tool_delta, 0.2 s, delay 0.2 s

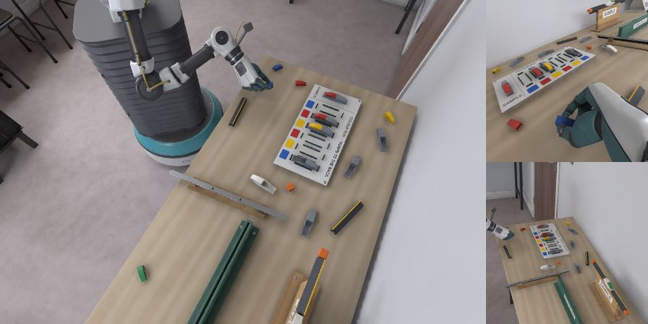R 62 783 712, 71 70 8, 11 1 -99, 2, tips 15 34 124, 16 59 125, 6 44 68, -10 40 60, -21 40 54. Base. Camera 825, -3 89 45, 100 4 0

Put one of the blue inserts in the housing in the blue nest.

R527605500485501520498t502510497i501490496m500500496r500501498l500501497 B500500500
